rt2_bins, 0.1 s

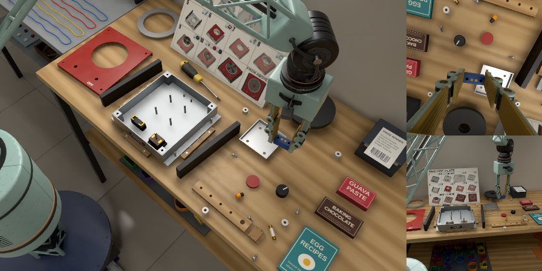R -38 -857 127, -1 -3 -100, 64 76 -2, 47. Base. Camera -534 -585 947, 54 -6 -84, -12 -99 0

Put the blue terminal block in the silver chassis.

0 145 145 128 129 129 126 199 128 128 128
